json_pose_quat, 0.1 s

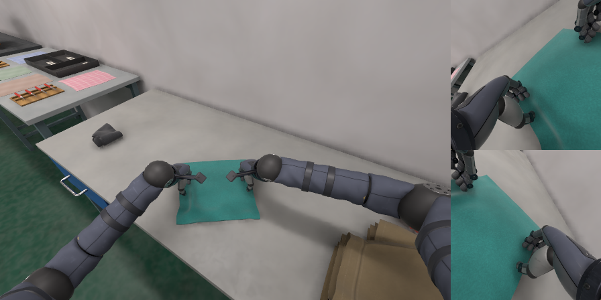R 588 -77 818, 3 1 -100, 97 26 3, 34, tips 15 22 125, 21 71 125, 4 71 125, -13 72 121, -28 74 109. L 568 143 820, 3 -1 -100, -100 9 -3, 33, tips 15 -23 124, 21 -71 125, 4 -71 125, -12 -72 122, -28 -74 109. Base. Head 0 42. Camera 134 0 1389, 74 0 -67, 0 -100 0
{"right": {"position": [0.588, -0.077, 0.818], "rotation": [0.008, 0.610, 0.792, 0.010], "gripper": 0.034, "thumb": [0.015, 0.022, 0.125], "index": [0.021, 0.071, 0.125], "middle": [0.004, 0.071, 0.125], "ring": [-0.013, 0.072, 0.121], "little": [-0.028, 0.074, 0.109]}, "left": {"position": [0.568, 0.143, 0.820], "rotation": [0.008, -0.676, 0.737, -0.011], "gripper": 0.033, "thumb": [0.015, -0.023, 0.124], "index": [0.021, -0.071, 0.125], "middle": [0.004, -0.071, 0.125], "ring": [-0.012, -0.072, 0.122], "little": [-0.028, -0.074, 0.109]}, "base": [0.000, 0.000, 0.000], "head": [-0.001, 0.731]}

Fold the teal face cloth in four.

{"right": {"position": [0.588, -0.077, 0.814], "ring": [-0.013, 0.073, 0.121], "little": [-0.028, 0.073, 0.109]}, "left": {"position": [0.569, 0.143, 0.817]}}
